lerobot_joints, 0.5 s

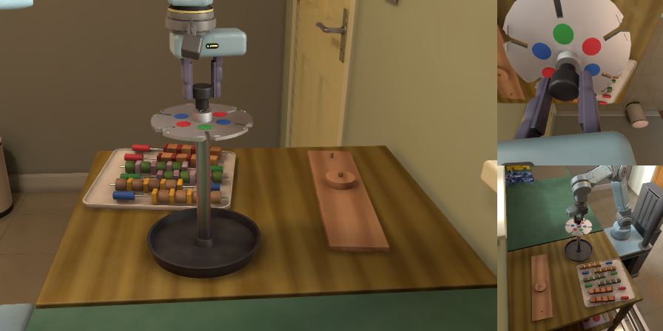R joints 13 17 48 77 -49 113 -107, 478 164 277, -1 0 -100, -98 -22 1, 30. Torso joints 510. Base. Camera 473 -604 510, 11 90 -42, 99 -11 2
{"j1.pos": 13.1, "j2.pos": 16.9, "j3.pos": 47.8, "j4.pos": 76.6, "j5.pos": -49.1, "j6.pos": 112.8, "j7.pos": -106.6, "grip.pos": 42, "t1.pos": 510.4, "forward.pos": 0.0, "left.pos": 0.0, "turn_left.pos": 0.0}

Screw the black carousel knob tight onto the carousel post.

{"j1.pos": 6.3, "j2.pos": 16.8, "j3.pos": 40.6, "j4.pos": 75.3, "j5.pos": -47.2, "j6.pos": 112.0, "j7.pos": -50.0, "grip.pos": 0, "t1.pos": 510.0, "forward.pos": 0.0, "left.pos": 0.2, "turn_left.pos": 0.0}
